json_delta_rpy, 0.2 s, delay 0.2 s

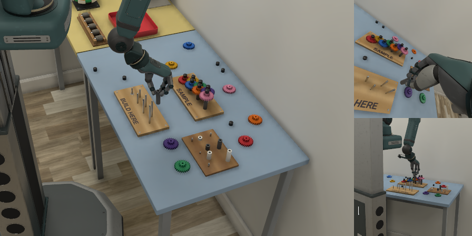R 406 20 159, 0 0 -100, 100 2 0, 7, tips 15 36 125, 24 56 125, 6 58 125. Base. Camera 280 -1133 1096, 12 73 -67, 99 -12 6

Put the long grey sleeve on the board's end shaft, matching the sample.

{"arm": {"position": {"x": -2.2, "y": 0.3, "z": -3.6}, "grip": 0.00}}
